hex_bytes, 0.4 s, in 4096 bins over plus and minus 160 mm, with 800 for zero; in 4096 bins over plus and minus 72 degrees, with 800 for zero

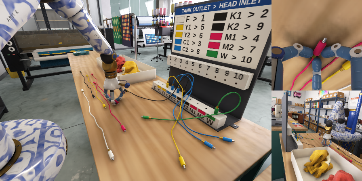R -128 371 624, 1 100 1, -82 1 -57, 15, tips 0 -16 132, 15 9 132, -11 7 132. Base. Camera 1190, -1 44 90, 100 3 0

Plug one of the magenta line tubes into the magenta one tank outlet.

800800800800800800EA48008008008008008008467D880A800800800
